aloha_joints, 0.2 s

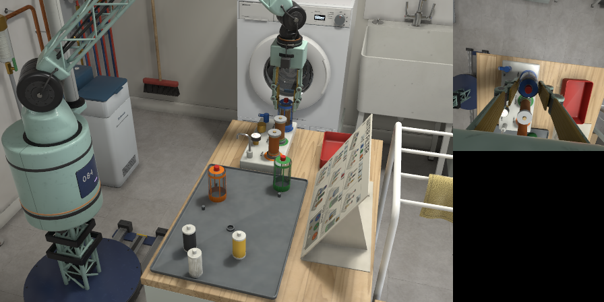R joints -30 43 91 0 46 -59, 762 427 149, 0 0 -100, 100 -2 0, 56. Torso joints 148. Base. Camera 1035 -1215 1035, -25 79 -55, 96 29 -2
[-0.527, 0.751, 1.584, 0.003, 0.805, -1.023, 0.32, 0.148, 0.000, 0.000, 0.000]

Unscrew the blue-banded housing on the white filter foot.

[-0.526, 0.751, 1.585, 0.003, 0.805, -1.399, 0.27, 0.148, 0.000, 0.000, 0.000]
